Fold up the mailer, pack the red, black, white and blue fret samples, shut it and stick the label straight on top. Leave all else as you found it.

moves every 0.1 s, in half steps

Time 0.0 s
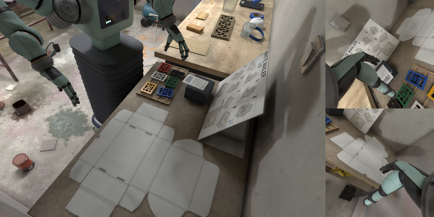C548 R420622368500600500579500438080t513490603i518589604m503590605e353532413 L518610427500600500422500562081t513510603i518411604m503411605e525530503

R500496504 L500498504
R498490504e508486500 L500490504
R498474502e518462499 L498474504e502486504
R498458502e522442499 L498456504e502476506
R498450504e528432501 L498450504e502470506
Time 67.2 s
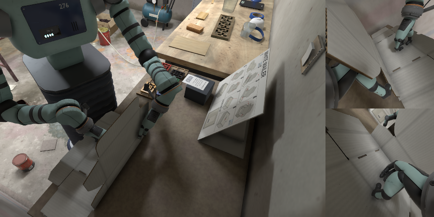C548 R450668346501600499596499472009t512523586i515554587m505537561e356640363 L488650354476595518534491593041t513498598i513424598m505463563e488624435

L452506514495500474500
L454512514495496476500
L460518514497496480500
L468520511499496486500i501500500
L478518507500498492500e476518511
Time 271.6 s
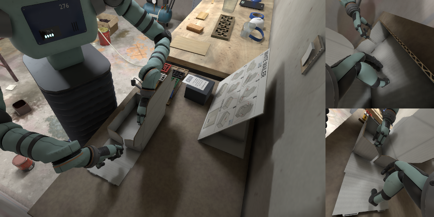C548 R461658323505600504581494559031t513509593i513569595m505537562e376619333 L486663375505600498521501598032t513483604i518438605m504439605e505616470

R498500450506502492500t500502498i500498498m500499500 Li500504500
R488508454504498494500t500504498i500497498m500500499
R487518464502498496500t501511497i502490496m500500498 Lt503494500i500504500
R491526476502498496500t500499499i500501499m500500501 Li500504500
R493528486500498498500
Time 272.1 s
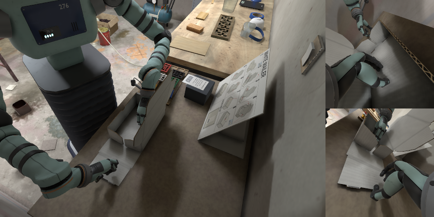C548 R459663313510599508579487559019t513517591i514562591m505536561e378617332 L486663375505600498521501598032t513483605i518438606m504439605e505616470

R498526494m500500502 Lt503493500i501505500
R500520500
R502512504
R504506508 Lt503493500i500505499
R504502512
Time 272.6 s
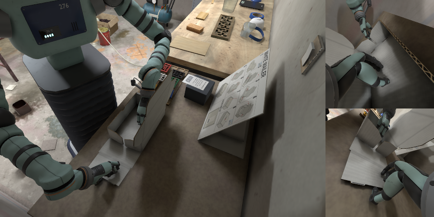C548 R460667314510599507579488559027t513512591i513567592m505536563e379618333 L486663375505600498521501598030t513482605i518440606m504439605e505616470

R505502514 Lt503493499i500505499
R506502512 Li500501499
Li500497500
Rt502501500
Li500496501
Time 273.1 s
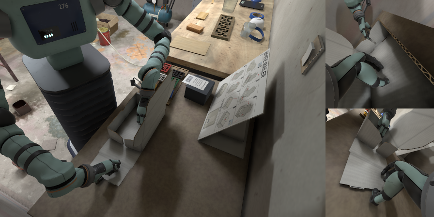C548 R460667315509599507579488560028t511511591i513567592m505536563e379619334 L486663375506600499521500598029t512482605i518442605m504439605e505616469

Rt503501500 Lt504493499
Rt503502499 Li500496501
R504502510 Li500495501
R507500514t504502499
R507496514 Lt505493499i500494501
R506492512t505503499
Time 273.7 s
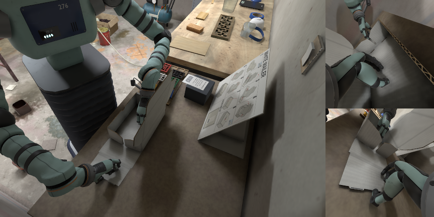C548 R460666315509599507579488560029t511510591i513567592m505536563e379619334 L486663375506600499521500598029t512483604i518443605m504439605e505616470

R506490512t506504499 Li500493501
R506486512 Li500492501
R507482516t506505498 Li500491501
R509476520t507506498
R513472528t507506497 Li500491501
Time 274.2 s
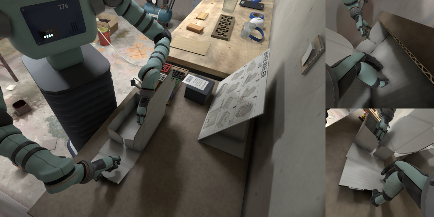C548 R460662316510599507579488560029t511510592i513567592m505536563e377618333 L486663375506600499521500598030t512483604i518441605m504439605e505616470

R517470533t508507497
R520472539 Lt505491500i500491502
R522476543
R524482547t507506498 Lt506490499
R524488551t507505498 Lt506490499i501491501
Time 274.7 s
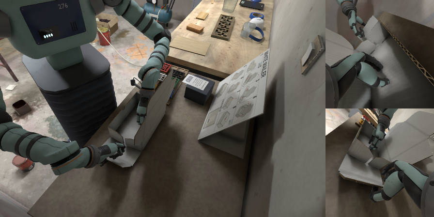C548 R465654325509599507579489560023t517516589i513567592m505536563e378618332 L486663375506600498521501598031t512482605i517439606m504439605e505616470

R522488541t504502499
R517486533t502500500 Lt506491499
R511492522t501500500 Li500494501
Rt501501499
R498504490t501502499
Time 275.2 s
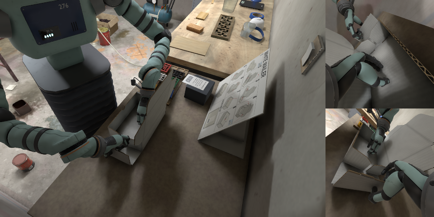C548 R467652330509599507579489560027t516513590i513567592m505538563e379619334 L486663375505600498521501598031t513482605i518439606m504439605e505616470

R487508468t501502499 Lt505491498i500494500
R480512457m500499499
R478516453t499500500e494500498
R478504451t499499500 Li500496501
R476488449t498499500 Lt505492499
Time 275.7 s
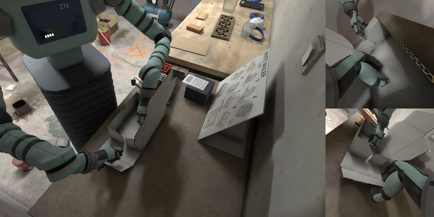C548 R462654319510599508579488560025t516514590i513567592m505536562e377618332 L486663376505600498521501598030t513482604i518438605m504439605e505616470

R470474449498506504500 Li499497501
R464468451494510508500t498499501
R468474459492512508500
R477484467494514508500t499499501 Lt504493499
R487492480496510506500 Li500497501
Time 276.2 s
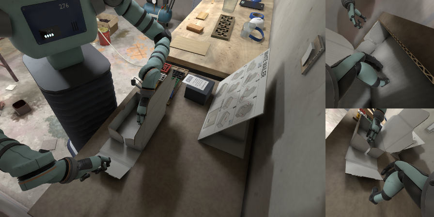C548 R454648308504600502586496552026t513513591i513567592m505536562e371614327 L486663375505600498521501598030t513482604i518438605m504439605e505616470

R496496492
R500498498500500502500
hold
hold
Rt500498502i500502504m500500503 Li500497500
Rt501493509i500509510m499503517
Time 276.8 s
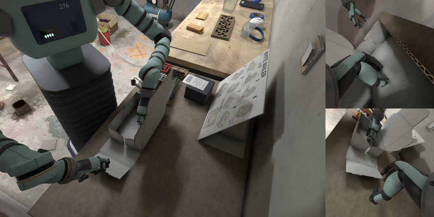C548 R453648308503600502586497551027t513512591i513567593m505536563e371613326 L486663375505600497521502598030t513482604i518439606m504439605e505616470

Rt502485513i502517513m498521536
Rt500481510i503518508m499542538
Rt500485504i505510503m499549525 Li500498501
Rt499492500i503504499m500531508
Rt499496499m500518500 Lt504493500
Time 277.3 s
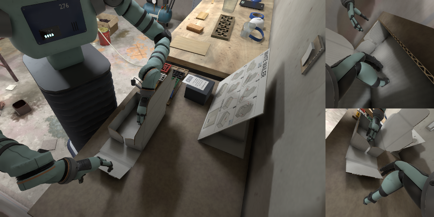C548 R453648308503600502586497551078t514492604i517588605m503579606e371613326 L486663375505600498521501598030t513482604i518439605m504439605e505616470

Li500498501
hold
R498500498 Li500498500
R482504495500506502500 Lt503494499
R461508487498514502500
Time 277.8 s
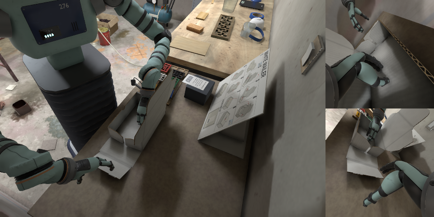C548 R452648307502600502587497550080t513489603i517589604m503590605e369613326 L486663375505600498521501598030t513481605i518439605m504439605e505616470

R453514484498516504500 Li500499500
R455522486498514504500
R472534493500510502500
R492544502
R507534518502500498500 Lt503494500i500499501
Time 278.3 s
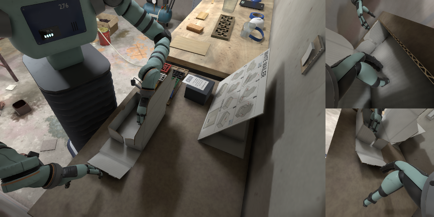C548 R443656305500600501592500540080t513489603i517589604m503590605e360618328 L486663375505600498521501598030t513482604i518439605m504439605e505616470

R515516531502500496500
R518506539502500494500
R518502543504500492500i501502500
R522508551504498492500i503506499 Lt503494499
R526510557504496494500i505508498 Lt503493499
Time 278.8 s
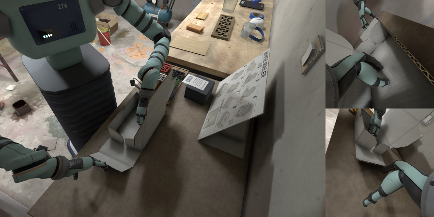C548 R447659315508600504592491539080t513489603i515588605m502589605e359623333 L485663375506600498521500598031t512483605i517441605m504439605e505616470

R524484541502494494500i504503499m502502500e507512514
R517464529504490494500i501500500 Lt503493499
R517456521504480496500
R519456519500468498500
R525460523500462500500i502504499m499500500
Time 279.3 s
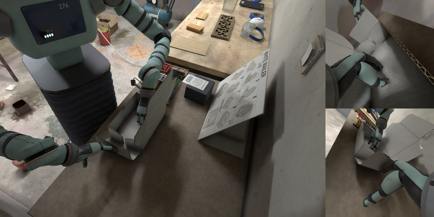C548 R452651323512599507584486552080t513489603i516586605m504590605e363621332 L486663375505600498521501598030t513482604i518440606m504439605e505616470

R529464529500462500500i502505498m499499500
R531472533500464500500i503505498
R531480535500464502500i503505498 Li501498500
R529486531500468502500
R525490525502476500500
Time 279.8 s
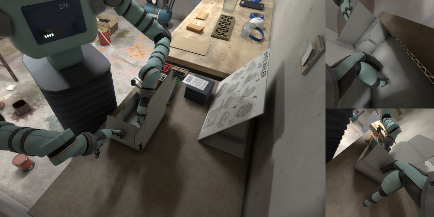C548 R460644332508599510562487577080t513489603i519590604m503590605e377614329 L486663375505600498521501598030t513482604i518439605m504439605e505616470

R515494515502486500500
R504498506500494500500i500502499
Li500499500
Lt501494500
R502498500t500502501i499495502m500498500
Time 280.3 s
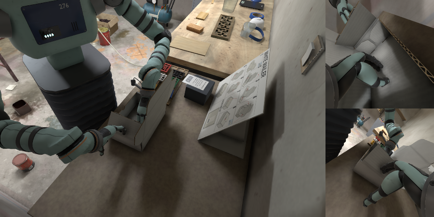C548 R462643334508599512557486581080t513489603i519591603m503589605e380613329 L486663375505600498521501598030t513482604i518439605m504439605e505616470

R513500514500488500500t500508501i499486502m500492500 Lt501495500
R525502529500474500500t500512501i499483502m500488500 Li500500501
R529506533502474500500t500512501m500488500
R525508531502482498500i500495500m500495500 Li500500501
R517514525504490498500t500506499i500499500m500497500
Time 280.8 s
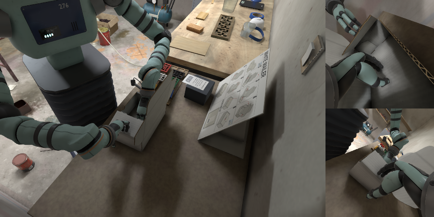C548 R467644340506599514542484589055t513503606i518569605m503573605e389611332 L486663375505600498521501598030t513482605i518440605m504439605e505616470

R513520520506498498500t500503498
R509522516506500498500t500503500i500498500m500497500
R507522516504500498500t500501500i500504500m500499500
R504522512506502498500 Li500499500
R504520508506502498500i500505500m500501501
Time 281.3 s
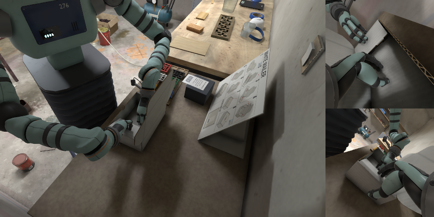C548 R470650346509597521540477589054t513506605i518572605m503572605e391614335 L486663375505600498521501598030t513482605i518439606m504439605e505616470

R502514504504500498500m500501501
hold
Ri500499500
Rm500499500
hold
R502508500
R502516502502502500500i500499500m500498500 Lt501496500
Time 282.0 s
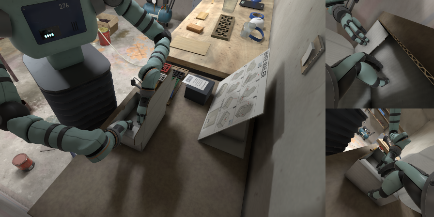C548 R470651346510597523540475588055t513506605i518573605m503574605e391615337 L486663375505600498521501598030t513482605i518439605m504439605e505616470

R500520500i500499500
R500518498502500500500i500498500
R500510498
hold
Li500501500
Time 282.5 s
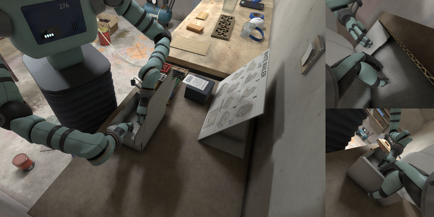C548 R470655347510596524540474588054t513506605i518573605m503573605e392616338 L486663375505600498521501598030t513482605i518439605m504439605e505616470

hold
R500500498498500500500t500501499
R500498498490502492500t500504500m500499500
R498494498481502485500t500505500m501500500
R496496500477502481500t499505500m500500501
R498502500475504481500t499505500m499500500e468530513 Lt501497499
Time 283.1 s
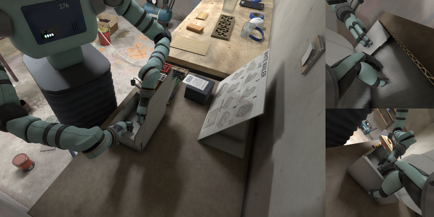C548 R470654347518597515539479590050t513510605i518573605m504573605e386619338 L486663375505600498521501598030t513482605i518439605m504439605e505616469

R500506500475504481500i500499500m499500500
R500506500477502481500t500504500 Lt501497500
R500506500477504481500t500503500
R500506502477506481500t500503500m501500500
R498506500477506481500t500503500 Lt501496500
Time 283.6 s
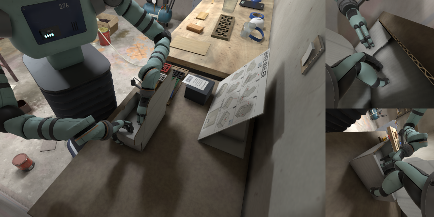C548 R471655346536593492539492592045t513515604i518574605m503573605e378627343 L486663375505600498521501598030t513482604i518439605m504439605e505616470

R498506500477506481500t500503500
R500506498481504481500t500503500
R500506498487502480500t500503500
R500506498491500482500t500503500
R500506496493500486500t500503500
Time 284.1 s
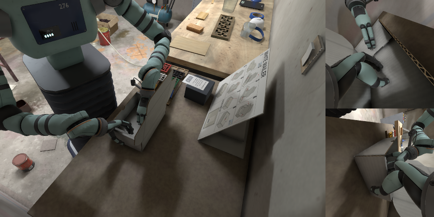C548 R471657346553581476542500591041t513520605i518574605m504573605e371632349 L486663375505600498521501598030t513482604i518439605m504439605e505616470

R502504496498500492500t500503500
Rt500503500
R500502496t500503500
R500504496t500503500
R500506496t500503500 Li501501500
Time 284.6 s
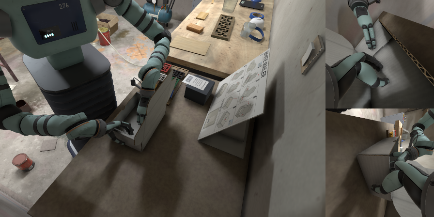C548 R471657346556579475542499591037t513524605i518574605m504573605e370633350 L486663375505600498521501598030t512482604i517439605m504439605e504616470

R500508496 Li501501501
R500506496t500502500 Lt502496501
Rt500502500
Rt500503500 Lt501496500
hold
Rt500503500 Li500501500
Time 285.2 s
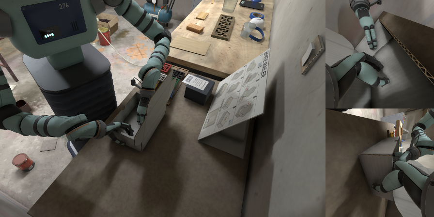C548 R470658345556579475542499591032t513528605i518574605m504573605e369633350 L486663375505600498521501598030t513482605i518440606m504439605e505616470

Rt500503500
hold
Rt499503500 Li500500499
Rt499503500
Rt500503500
Rt500502499i500496501m500498500 Lt501497500
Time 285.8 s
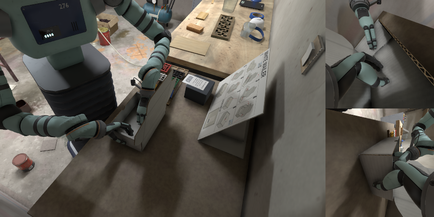C548 R470658345556579475542499591029t513532605i518574605m504573605e369633350 L486663375505600498521501598030t513481605i518439605m504439605e505616469

Rt502517492i500485499m500493499 Lt501498500
Rt504529483i499476497m500488498 Li500501500
Rt505533478i499473494m500487497
Rt505531480i499477495m500492498
Rt505531480i500475494m500491498
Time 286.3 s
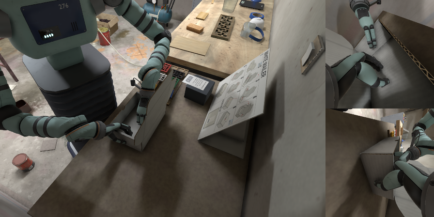C548 R470659345556579475542499591016t513537602i517567605m504565604e369633350 L486663375505600499521500598030t513483604i518440605m504439605e505616469

Li500500501
Ri500480495 Lt501496500
Rt505530480m500496499 Li500499501
Ri499486496
Li500498500
